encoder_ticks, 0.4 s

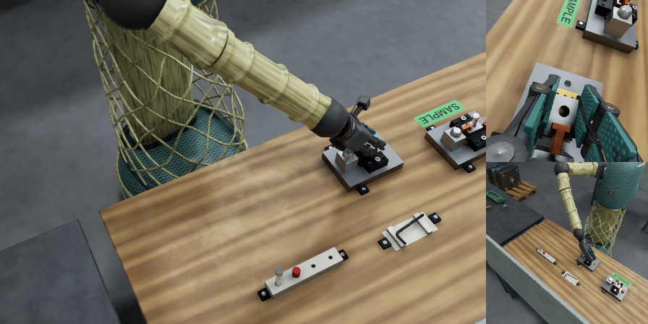R joints 107 17 40 92 -6 -15 101, 801 97 78, 12 66 -74, 99 -16 1, 30. Torso joints 764. Base. Camera 1289 -683 1123, -48 38 -79, 62 79 0
3261,2236,2508,3090,1985,1879,3192,30,764,0,0,2048

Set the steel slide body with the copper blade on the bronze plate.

3260,2240,2509,3092,1983,1879,3192,40,764,0,0,2048
